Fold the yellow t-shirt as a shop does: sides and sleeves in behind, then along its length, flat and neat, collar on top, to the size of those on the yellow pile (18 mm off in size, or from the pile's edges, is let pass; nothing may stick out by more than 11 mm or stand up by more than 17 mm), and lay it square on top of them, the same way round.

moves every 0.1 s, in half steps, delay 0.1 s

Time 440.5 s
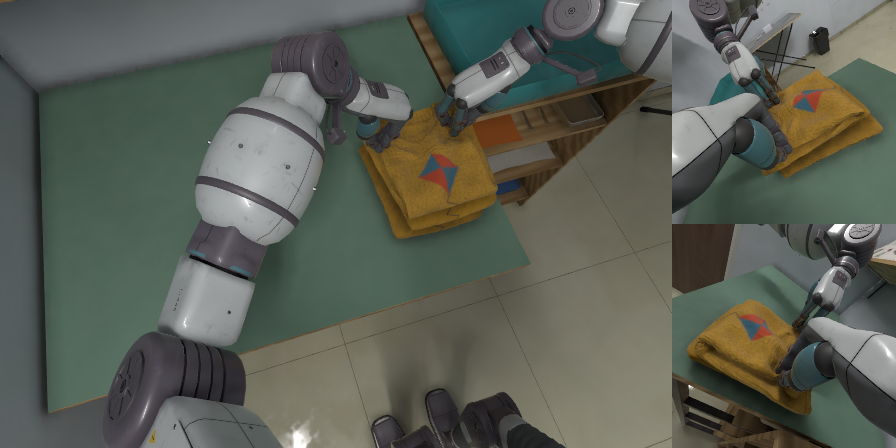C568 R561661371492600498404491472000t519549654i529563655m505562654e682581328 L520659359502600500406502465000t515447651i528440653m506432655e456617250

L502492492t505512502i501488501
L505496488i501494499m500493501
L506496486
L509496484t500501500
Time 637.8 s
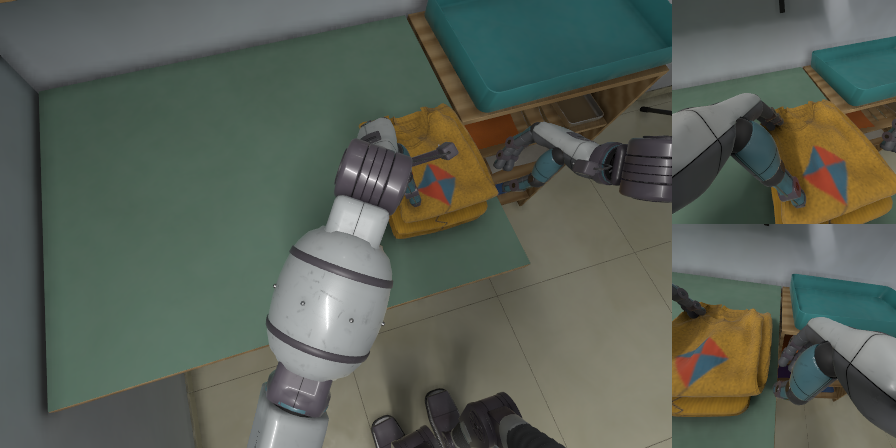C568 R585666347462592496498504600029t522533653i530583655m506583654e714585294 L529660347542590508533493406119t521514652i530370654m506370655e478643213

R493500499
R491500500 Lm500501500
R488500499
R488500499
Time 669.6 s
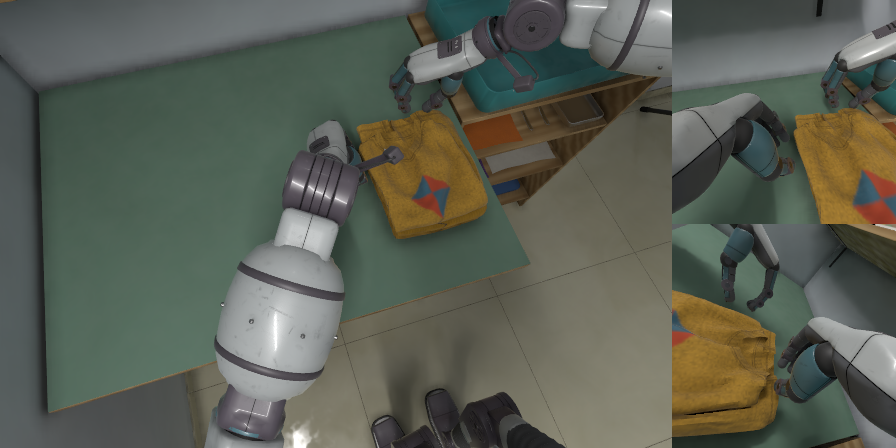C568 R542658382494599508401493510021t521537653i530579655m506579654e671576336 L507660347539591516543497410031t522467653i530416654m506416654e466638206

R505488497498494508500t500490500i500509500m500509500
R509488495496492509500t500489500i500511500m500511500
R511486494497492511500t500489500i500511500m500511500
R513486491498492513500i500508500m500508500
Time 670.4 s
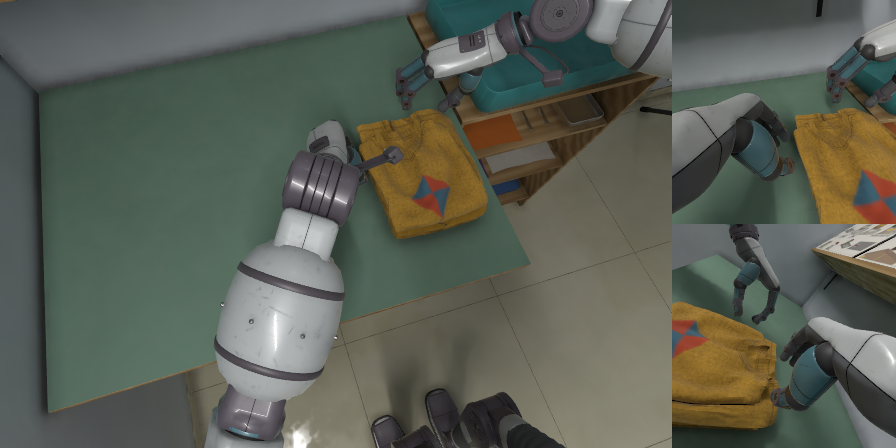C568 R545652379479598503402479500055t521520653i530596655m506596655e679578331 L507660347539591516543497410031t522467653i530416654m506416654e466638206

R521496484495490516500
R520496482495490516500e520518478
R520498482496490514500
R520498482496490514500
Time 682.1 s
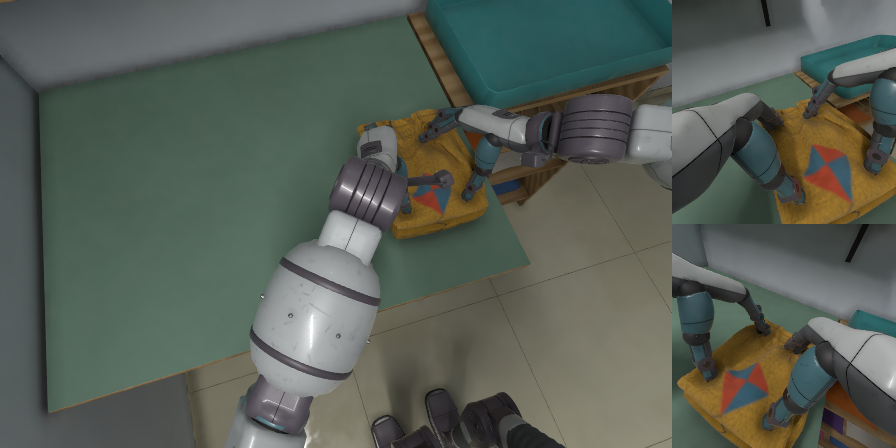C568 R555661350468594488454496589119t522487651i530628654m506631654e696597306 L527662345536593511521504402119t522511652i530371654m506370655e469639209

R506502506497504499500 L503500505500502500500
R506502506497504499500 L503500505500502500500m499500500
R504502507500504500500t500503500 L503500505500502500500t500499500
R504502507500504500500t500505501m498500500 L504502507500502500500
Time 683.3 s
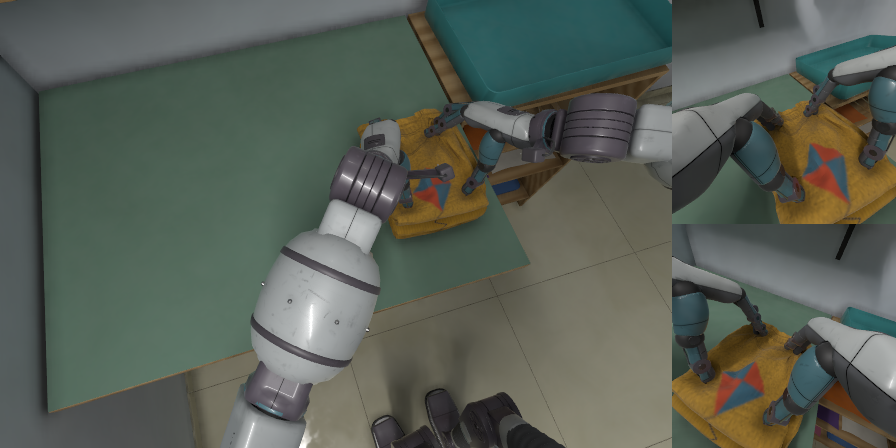C568 R557661353467594490459496591117t522492652i530628654m505630654e696598305 L529662347536593510517503402118t522509652i530371654m505370654e469639212

hold
Lm501500500
Rm499501501
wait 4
Lt501499501
hold
R501498502 L501498502t501499500m499500500
R501492502m500501500 L501492502
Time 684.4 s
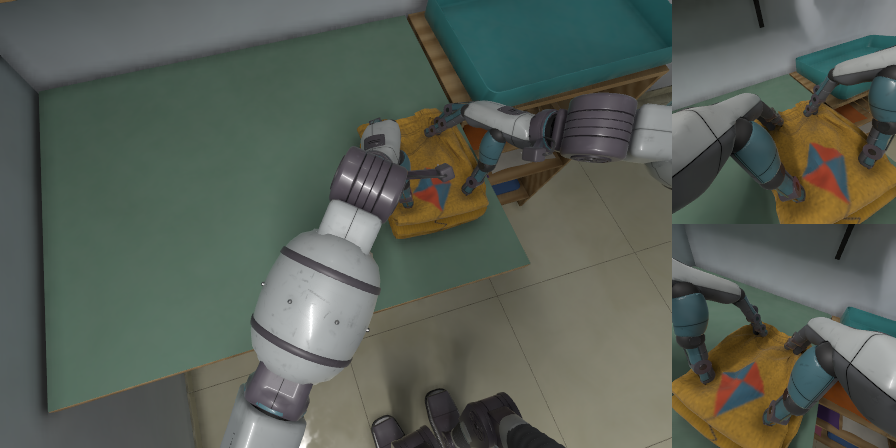C568 R557661353467594490460496591117t522492652i530628654m505630655e696598305 L529662347536593510517503402118t522509653i530371654m506370654e469639212

R501486502 L500486500
R500480500t499496500m500500499 L498482501t499503500
R500478500t499495499 L498480501t499504500
R501478502 L500480500t499504500
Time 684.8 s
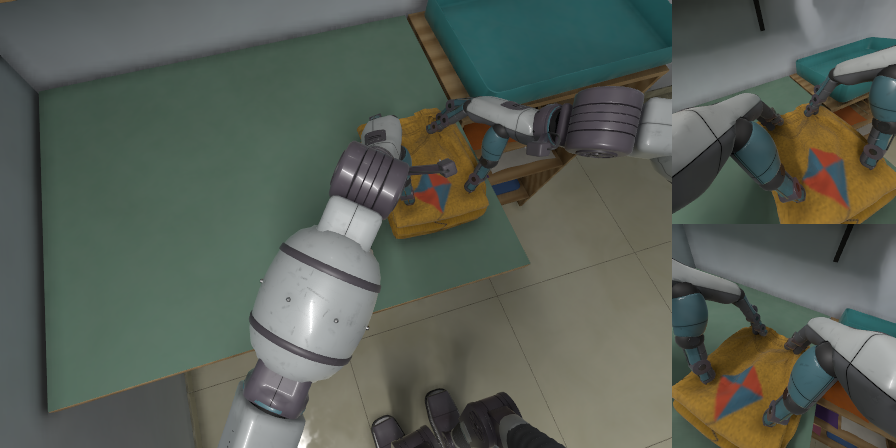C568 R557657353467594489460496592119t522488652i530628654m505630654e697596305 L529658347536593510517504402119t522511652i530371654m505370654e469638214

R501480502 L499482498t499503500
R501480502t500499500 L497482499e487494505
R500486500 L497486499
R500494500
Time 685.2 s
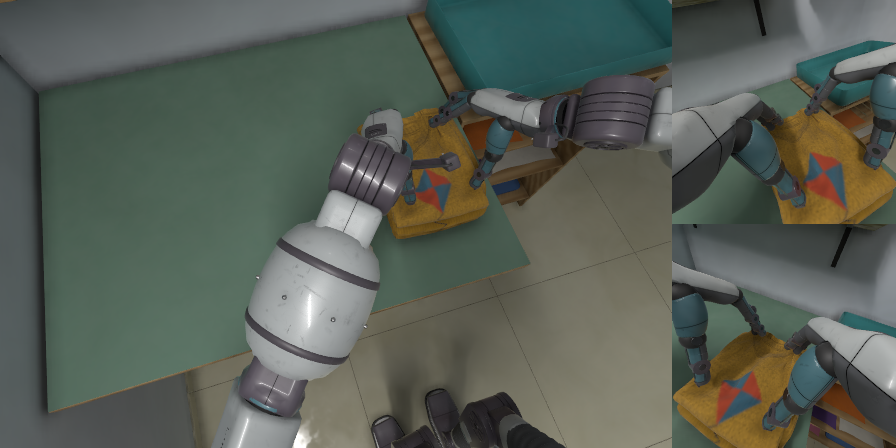C568 R557654353467594489460496592119t521486651i530628654m505630654e698595306 L528655347536593510517504402119t521514652i530371654m505370654e467637215

L500500500
hold
hold
hold
R500500500
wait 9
R500496500t500508502i500498501m500496501 L500496500t500493502i500503501m500502500
R503494501t500511502i500494501m500493501 L497492499t500490502i500506501m500506500
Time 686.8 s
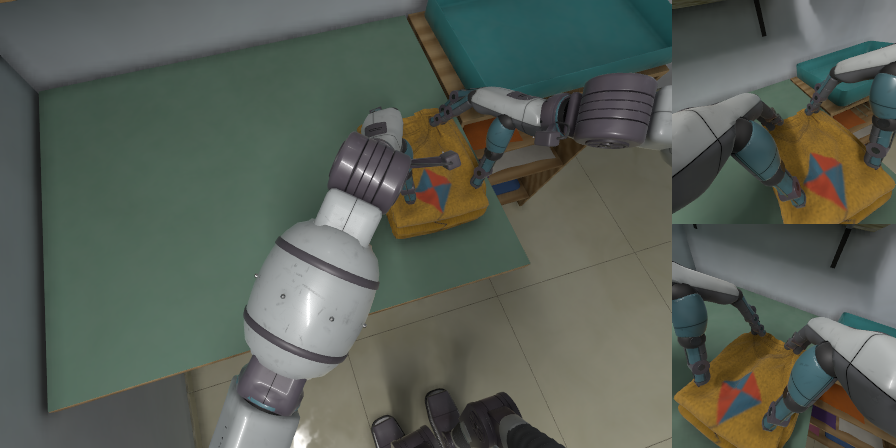C568 R557653353467594489460497592119t521486652i530628654m505630654e698594306 L528655347536593510517504402119t521514652i530371654m505370654e467637215

R504494503500502500500t500513501i500491500m500490500 L496494500500498500500t500487501i500509501m500509500
R505498502498504501500t500512500i500490500m500489500 L495498498499496498500t500489500i500509500m500511500
R509500504496504502500t500510500i500491500m500489500 L495500498499494498500t500491499m500511500
R511500508498504501500t500510500i500490500m500489500 L492500498499492498500t500491500i500505499m500511500
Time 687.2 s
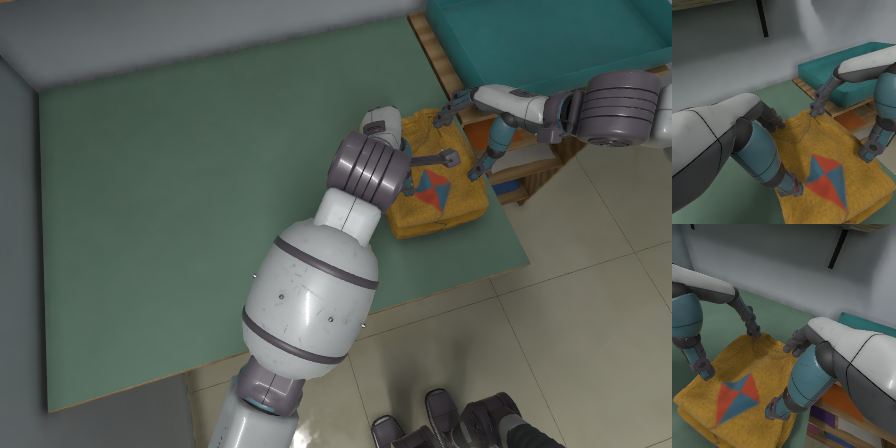C568 R558652354467594489461497592097t522501653i530618655m505620654e698594306 L528653347536593510519503402099t522500654i530382656m505379654e467637215

R515500510498504501500t500510500i500490500m500489500 L490500498499492498500t500490500i500507499m500511500
R517502511496506502500t500511500i500490500m500489500 L487500500499492498500t500489500i500510499m500511500
R519502515496506502500t500510500i500491500m500489500 L484498500499492498500t500490500i500510500m500511500
R522502516498506501500t500509500i500490500m500489500 L482500500499492498500t500491500i500510500m500511500
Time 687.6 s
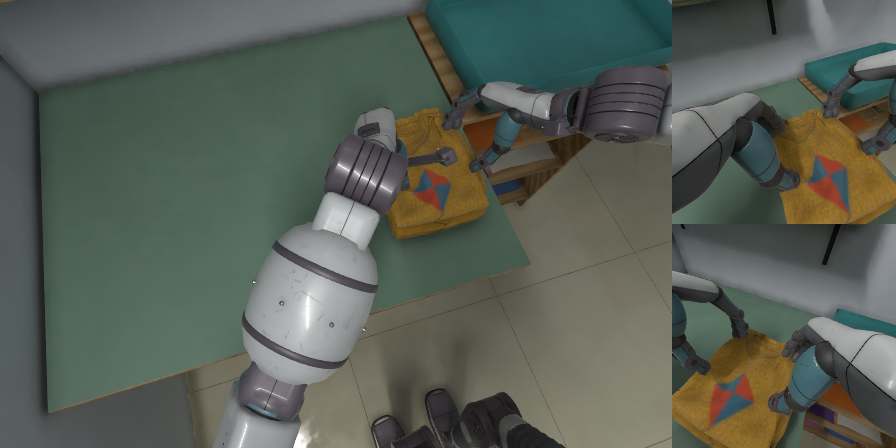C568 R562652356465593488465499594068t521515653i530604655m505604655e701592305 L525653347537592512526502403072t522487653i530393654m506395654e468638213

R523500517498506501500t500508500i500489500m500489500e515482499 L482500500499492498500t500491500i500511500m500511500
R523500517496504502500t500508500i500489500m500489500 L481500499499492498500t500492500i500511500m500511500
R523498517497504504500t500507500i500494500m500495500 L479500500499492498500t500492500i500511500m500505500
R523500517499506503500t500502500i500495500m500495500 L479500500496492497500t500498500i500505500m500505500
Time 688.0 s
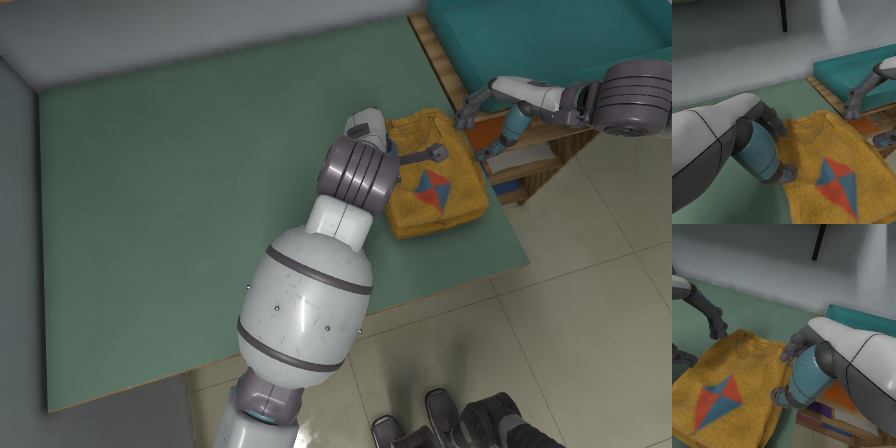C568 R566652360463592488469500595045t521525654i530591655m506590655e704588304 L521653347538592513531501405048t522476653i530406655m506409655e468638211

R523500517498506501500t500498500i500498500m500499500 L481500499496492497500t500498500i500505500m500503500
R523500517496504502500t500503499i500495499m500497499 L481500499499492498500i500501500m500501500
R521502518496504502500t500501500i500499500m500499500 L482500500499492498500t500492498i500506499m500502499
R517502516498506501500t500502500i500498500 L485500501499492498500t500498500i500501500m500501500
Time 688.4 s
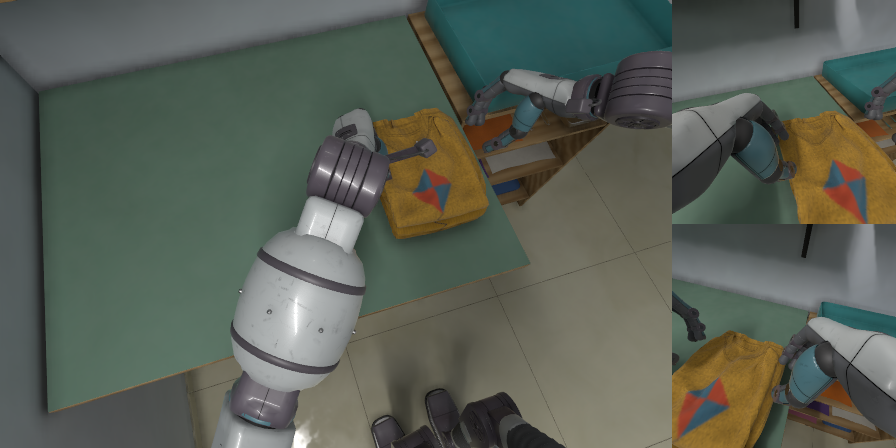C568 R571652363462592488472501596041t521526653i530587655m506588654e706587303 L517653347539591514536499407041t522474653i530412655m506412654e468638210

R514500513498506501500t500501500i500501500 L487500500499492498500t500496500i500503500m500502500
R513500511498504501500 L488502499499492498500t500492498i500505499m500504499
R510500510498502501500 L489500501t500501500i500499500m500500501
R507502510498502501500i500501500 L491502500500498500500m500499501
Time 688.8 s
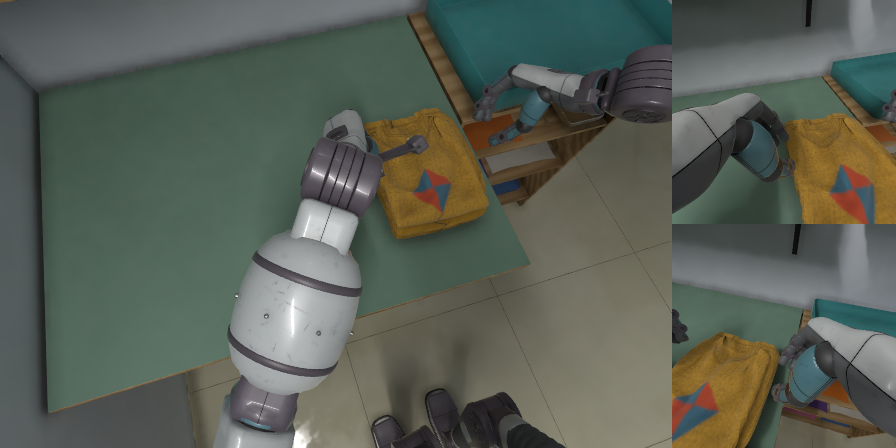C568 R574652366460591488476503597038t522529653i530586655m506587655e708585302 L514653347539591516542497409029t522466652i530417654m506415654e469639209

R506506508 L492506502500498500500m500498501
R506510506 L492512502
R506514506 L494514501
R506514506 L494514501
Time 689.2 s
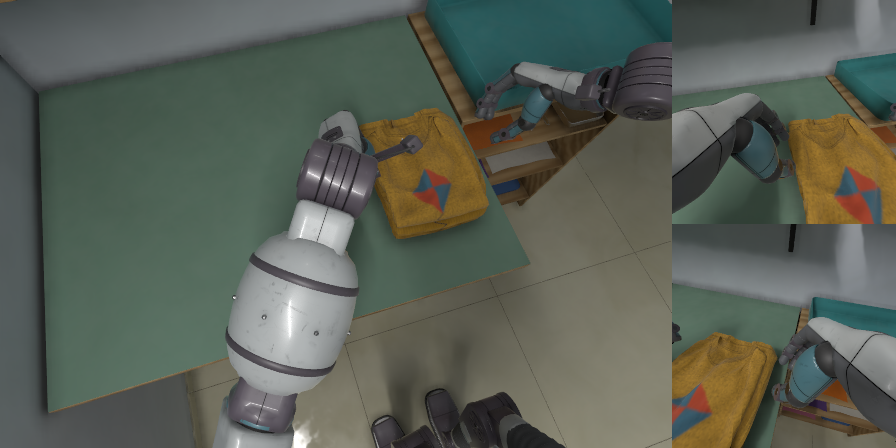C568 R576654368460591487476503597038t522529653i530587655m506587655e708585302 L512655347539591516543497410037t521471653i530413654m506413655e469639208

R503516505 L496516500
R503516505 L496516500
R502518504 L496516500
R502516504 L496514502
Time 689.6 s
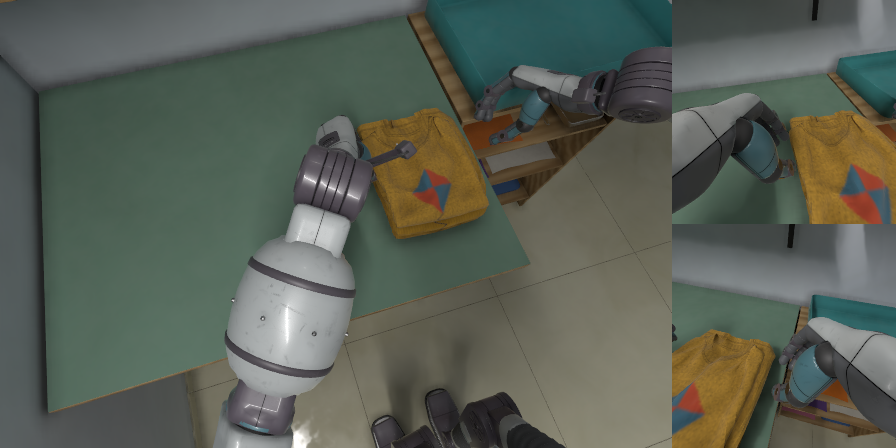C568 R577657369460591487476503597038t522529653i530587655m506587655e708586302 L511658347539591516543497410037t521471653i530413654m506413655e469639207

R502516504 L496514502
R501512502 L498514501
R500508500
L500502500
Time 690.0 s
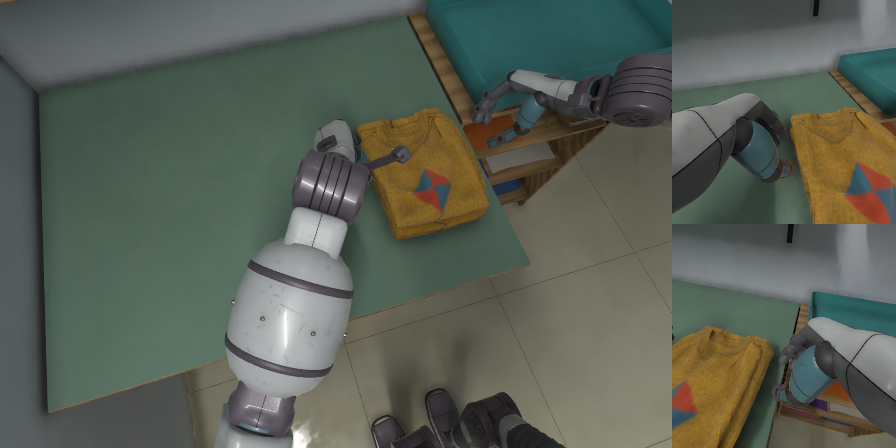C568 R577660370460591487476503597038t522529653i530587655m506587655e707588301 L510661348539591516543497410037t521471653i530413654m506413655e469639207

hold
hold
R496494502499500498500t500501500i500498500m500498500
R494488506497498495500t500505500i500495500m500495500
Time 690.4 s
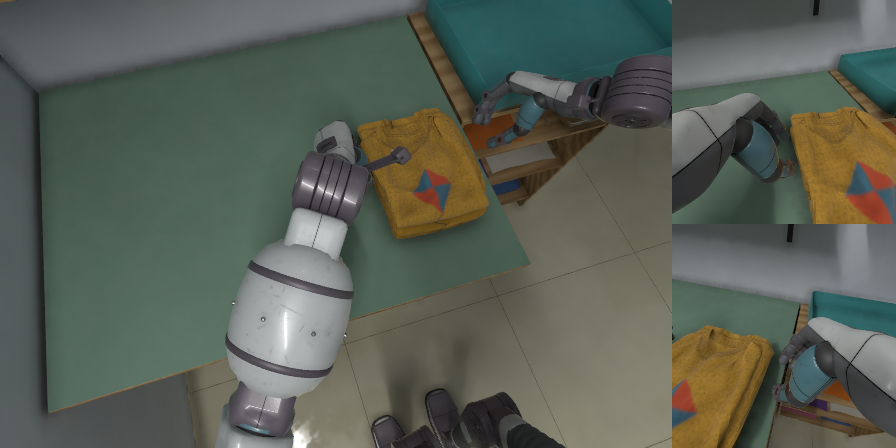C568 R577660370460591487476503597038t522529653i530587655m506587655e707588301 L510661348539591516543497410037t521471653i530413654m506413655e469639207

R489484508496496493500t500508500i500492500m500491500
R487484509494496492500t500510500i500495500m500495500e485490526
R487482509494496492500t500504500i500495500m500495500e481490528
R485480510494496489500t500503500i500496500m500497500e478492527
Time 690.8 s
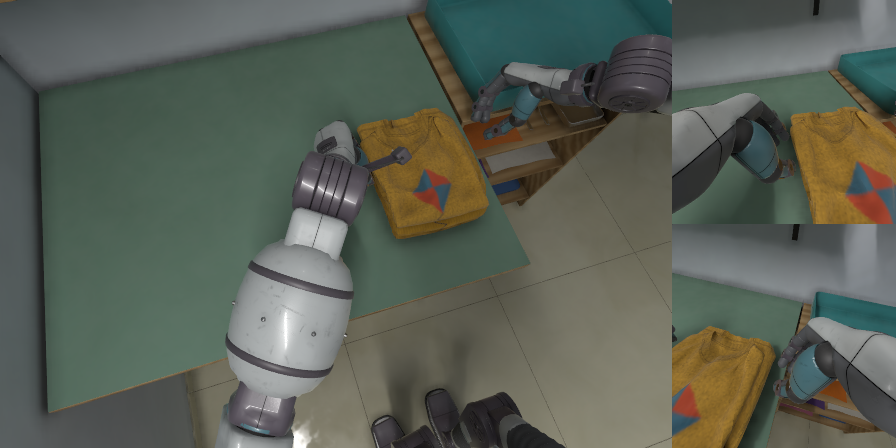C568 R575657371465592483474508596022t522537653i530580655m506580655e704586306 L510661348539591516543497410037t521471653i530413654m506413655e469639207

R482480512494496489500i500498499m500498499
R478484514492496489500t500508498i500494498m500497499
R478490514491496487500t500501500i500499500m500499500
R473492517491494487500t500503499i500499500m500499500
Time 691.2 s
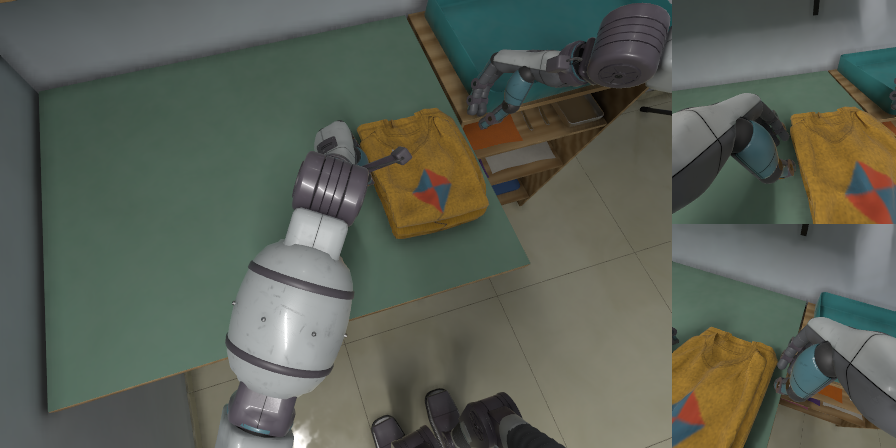C568 R571654374473593477472515595013t522542652i530575653m506576654e699586312 L510661347539591516543497410037t521471653i530413654m506413655e469639207

R470496520491492487500t500506498i500497499m500498499
R464498522491492487500t500499500i500501500m501500500
R459500524490494485500t500501500i500499500m500499500
R456502528490494485500t500503500i500498500m500499500
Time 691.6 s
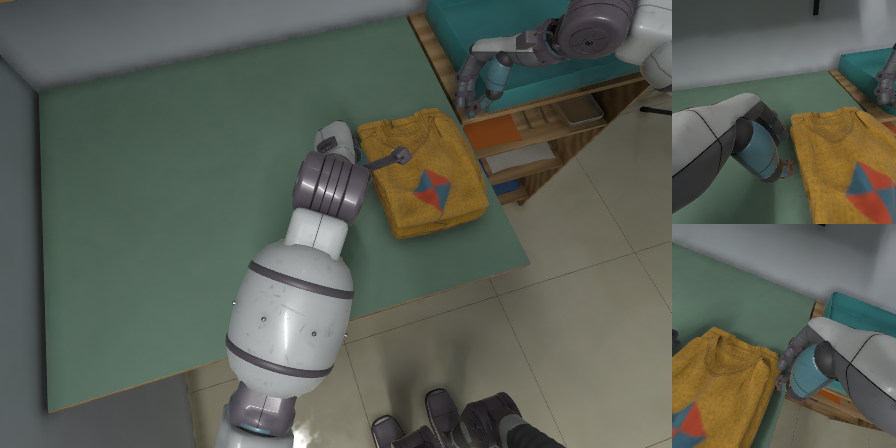C568 R563653379485593467469527591011t522543652i530574654m506575654e684588322 L510661348539591516543497410037t521471653i530413654m506413655e469639207

R456502528492494484500
R458502527492494484500t500495501i500503501m500502500
R460500523490494485500m500502501
R467502520491492487500
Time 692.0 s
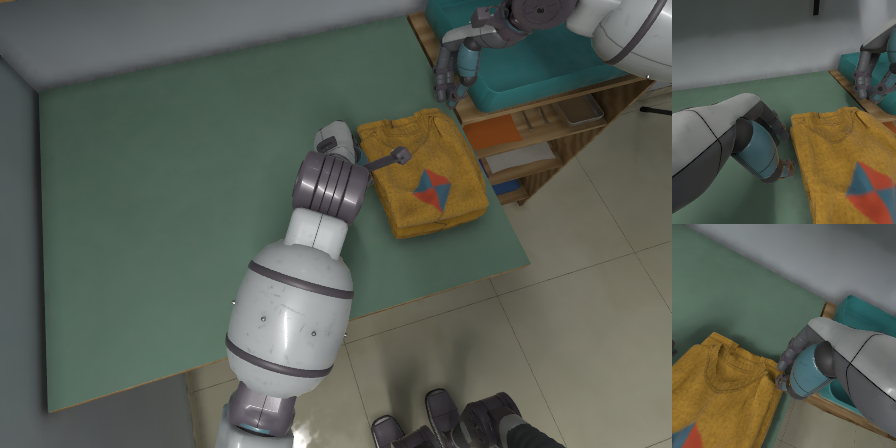C568 R555653384497591459469538587013t522542652i530575654m506576654e668588331 L510661348539591516543497410037t521471653i530413654m506413655e469639207

R476504515493494488500
R483506511494496489500
R488508507495496491500
R491510505
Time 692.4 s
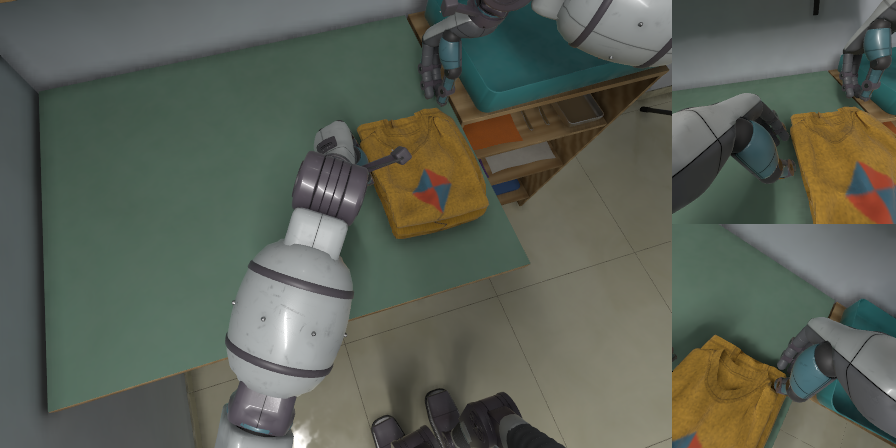C568 R551654386505589455469544584016t522540653i530576654m506576655e660588334 L510661348539591516543497410037t521471653i530413654m506413655e469639207

R493514504498498496500e486498508
R497516504
R496514502499500498500
R496508502499500498500
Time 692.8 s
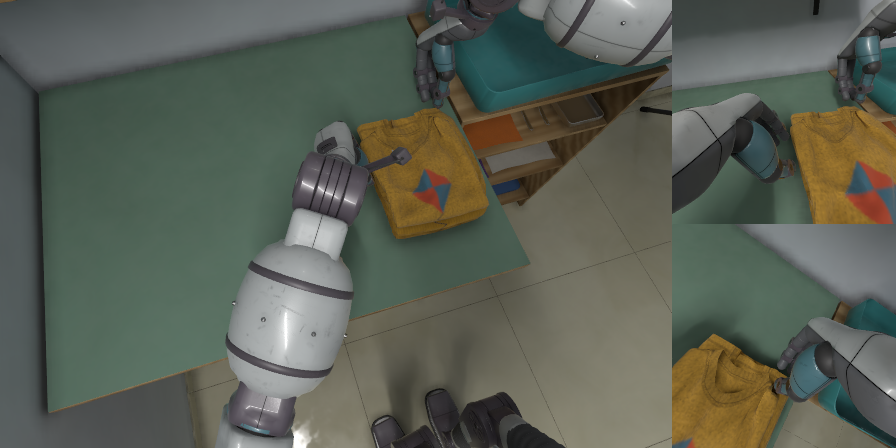C568 R550658387508588454469547583016t522540653i530576654m506576655e655588336 L510661348539591516543497410037t521471653i530413654m506413655e469639207

R498504501
R500502500
hold
hold
R499504498
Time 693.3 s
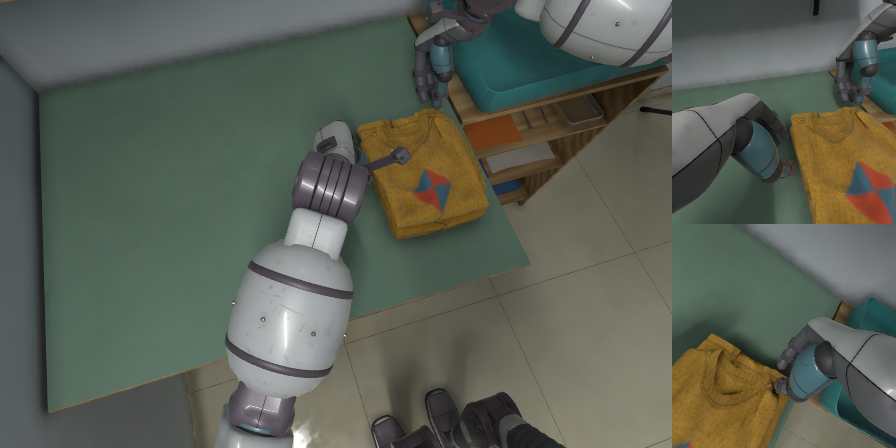C568 R550658387509588453469547583016t522540653i530576654m506576655e654588336 L510661348539591516543497410037t521471653i530413654m506413655e469639207

R497510499
R496514500
R496514500
R497514499
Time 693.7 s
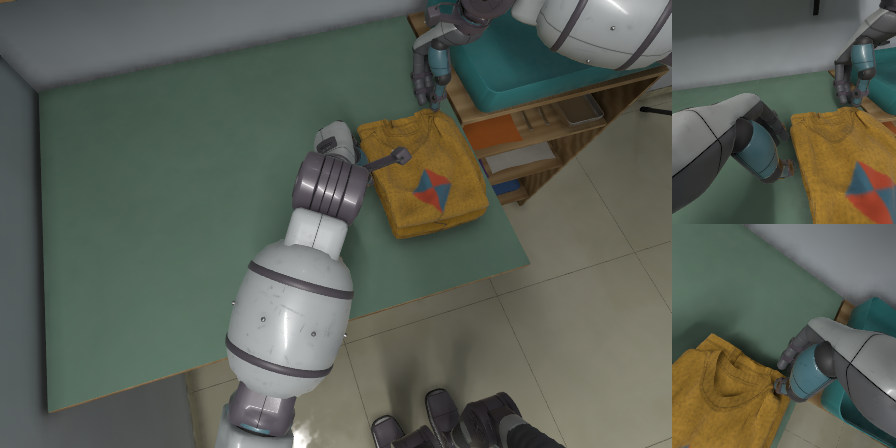C568 R549661387509588453469547583016t522540653i530576654m506576655e654589336 L510661348539591516543497410037t521471653i530413654m506413655e469639207

R497514499
R497514499
R500512500
R501510497
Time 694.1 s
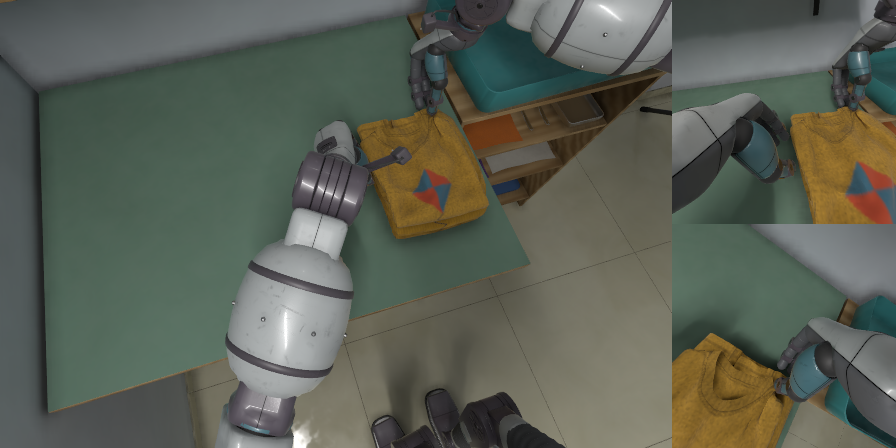C568 R548663387509588453469547583016t522540653i530576654m506576655e653591336 L510661348539591516543497410037t521471653i530413654m506413655e469639207

R502508495
hold
hold
hold
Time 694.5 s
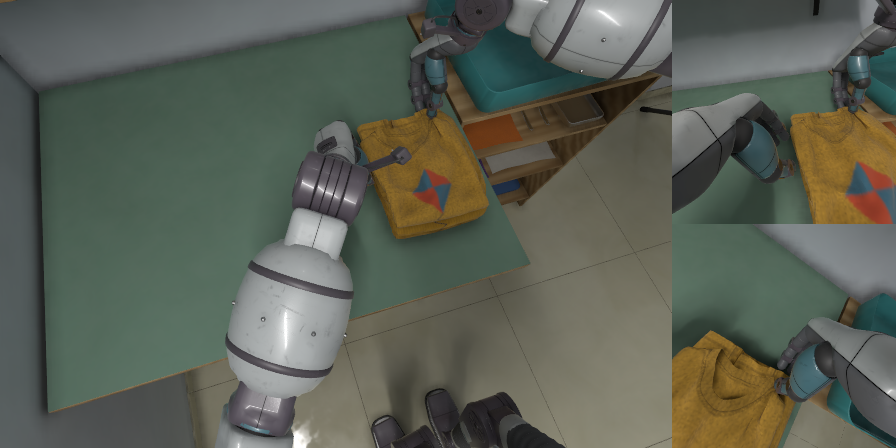C568 R549665386509588453469547583016t522540653i530576654m506576655e653591335 L510661348539591516543497410037t521471653i530413654m506413655e469639207

hold
Rt500501500i500499500m500498500
R502500499t500504500i500496500m500495500
Rm500495500
Ri500495500m500495500
Rt500503500i500495500m500495500
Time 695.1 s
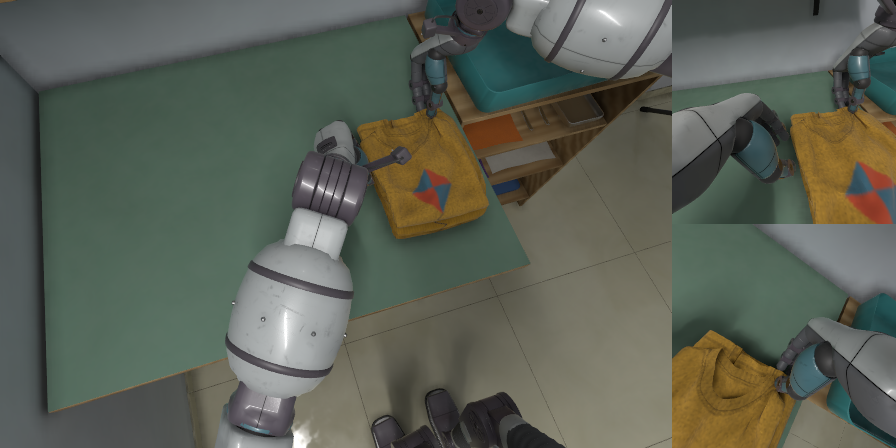C568 R549665386509588453469547583008t522543653i530572655m506571655e653591335 L510661348539591516543497410037t521471653i530413654m506413655e469639207

Ri500495500m500494500
Rt499503501i500495500m500494500
Rt499503501i500495500m500494500
R499500498t500504500i500495500m500495500
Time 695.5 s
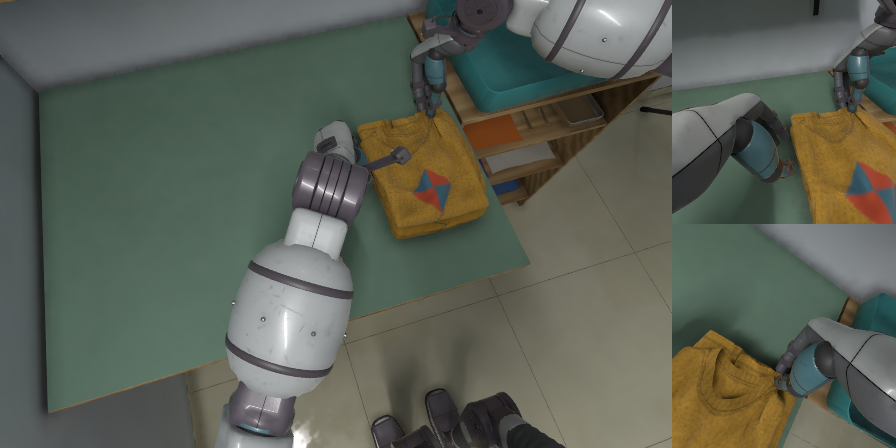C568 R549665386509588453469547583000t521545653i530567655m506565655e653591335 L510661348539591516543497410037t521471653i530413654m506413655e469639207

Rt500507499i500494499
Rt500508499
Rt500504499i500497499m500498499
Rt501514495i499489496m500495497
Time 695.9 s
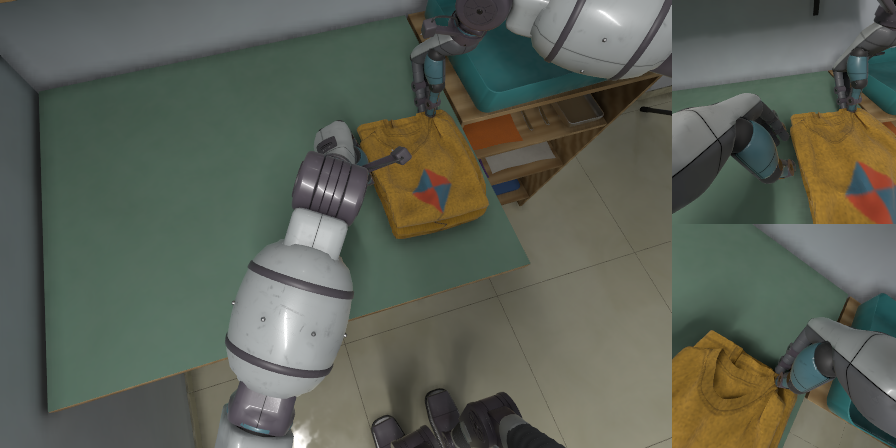C568 R549665386509588453469547583000t521547654i530565656m506562655e653591335 L510661348539591516543497410037t521471653i530413654m506413655e469639207

Rt502524491i499483493m501492495
Rt503530488i499479491m501491495
hold
R502502499
hold
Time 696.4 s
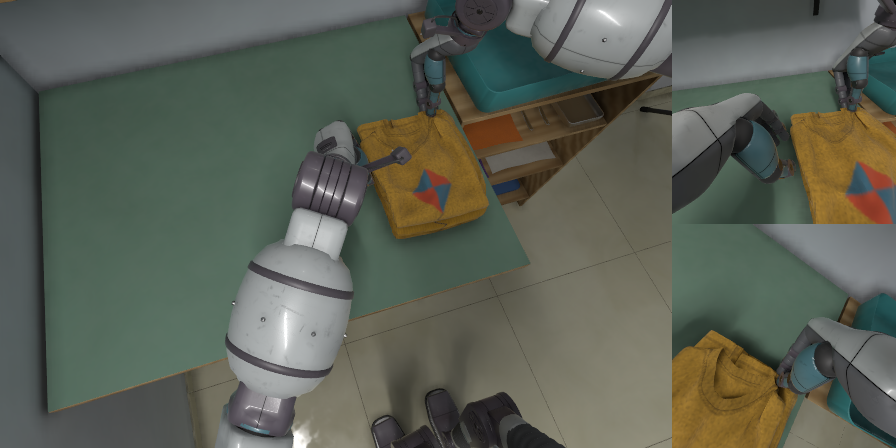C568 R549665386509588453469547583000t519548654i525564655m505559654e653591335 L510661348539591516543497410037t521471653i530413654m506413655e469639207

R502502499
R501500497
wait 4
R498498501
R496496500
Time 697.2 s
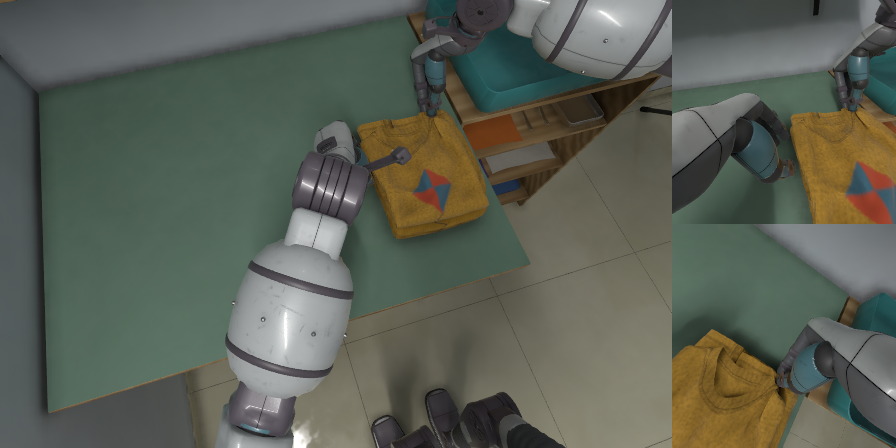C568 R549665386509588453469547583000t519548654i525564655m505559654e653591335 L510661348539591516543497410037t521471653i530413654m506413655e469639207

R494496501
R491498500
R489498501
R488498499
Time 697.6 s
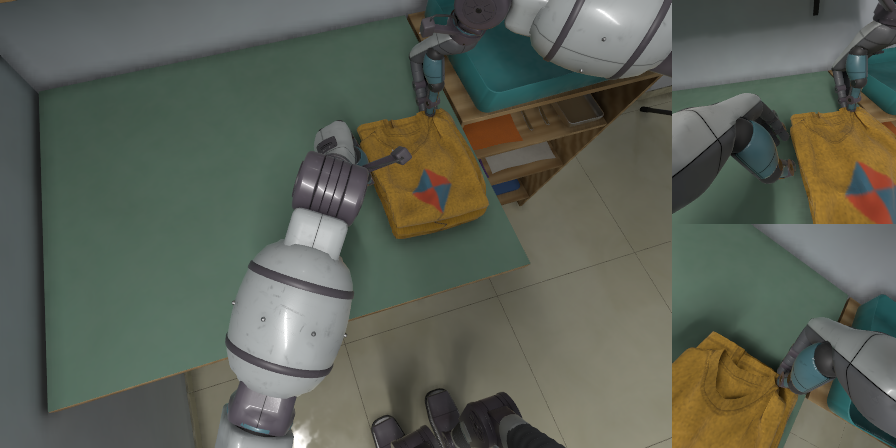C568 R547664386509588453469547583000t519548654i525564655m505559654e652591335 L510661348539591516543497410037t521471653i530413654m506413655e469639207

R488498499
R487500498
R487500498
R489500497
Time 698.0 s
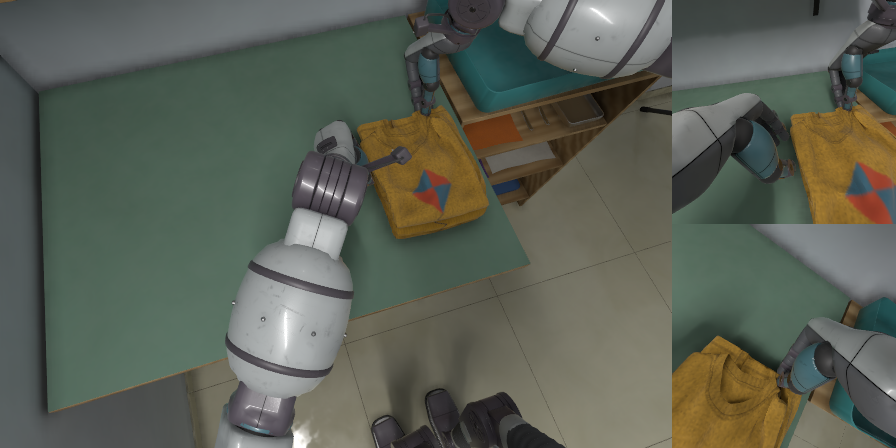C568 R545664386509588453469547583000t519548654i525564655m505559654e650591336 L510661348539591516543497410037t521471653i530413654m506413655e469639207

R490500498
hold
hold
hold
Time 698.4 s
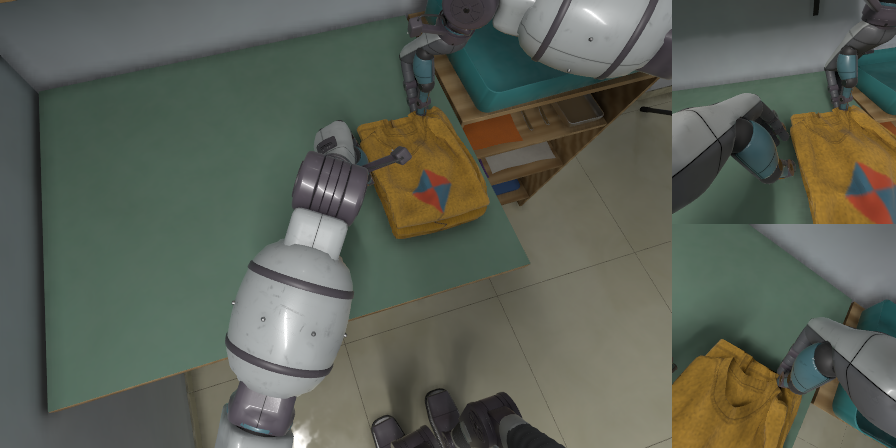C568 R543664385509588453469547583000t519548654i525564655m505559654e649592336 L510661348539591516543497410037t521471653i530413654m506413655e469639207

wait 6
R497500499
R493500499
R490500498
R489500497
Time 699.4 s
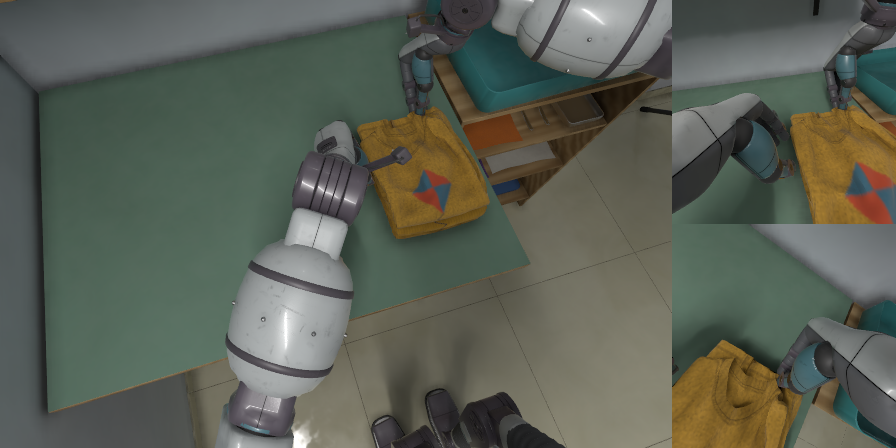C568 R542663385509588453469547583000t519548654i525564655m505559654e648592336 L510661348539591516543497410037t521471653i530413654m506413655e469639207

R491502496
R495502498
R497502499
R499502498
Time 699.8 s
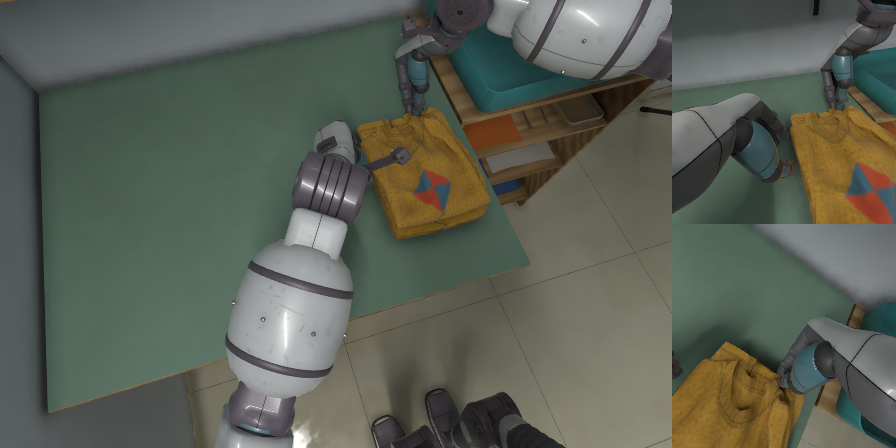C568 R541664385509588453469547583000t519548654i525564655m505559654e647592336 L510661348539591516543497410037t521471653i530413654m506413655e469639207

R501504497
R503504496
hold
hold
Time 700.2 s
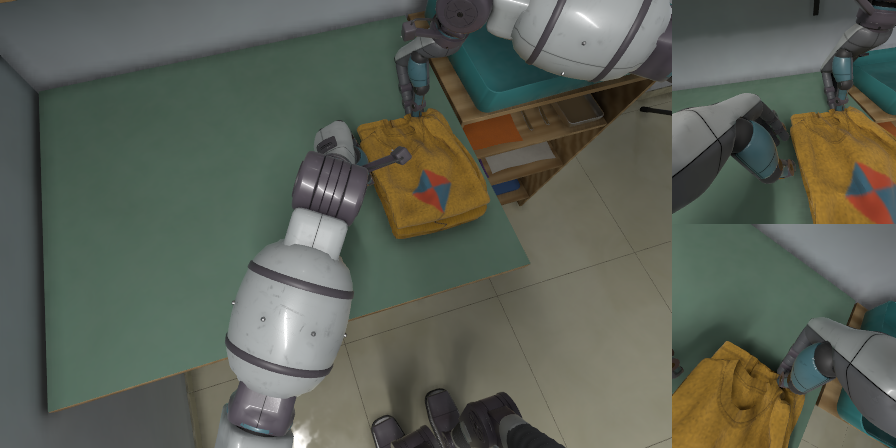C568 R541664384509588453469547583000t519548654i526564655m505559654e647593336 L510661348539591516543497410037t521471653i530413654m506413655e469639207

R500502500
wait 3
Rt505525490i503482493m501495497
R498500501t504512495i503494497m501504499
R499500503t503496499i503507499m500512500
R499500503t502491500i503513500m500512500
R499500503t502489501i502514500m500516502
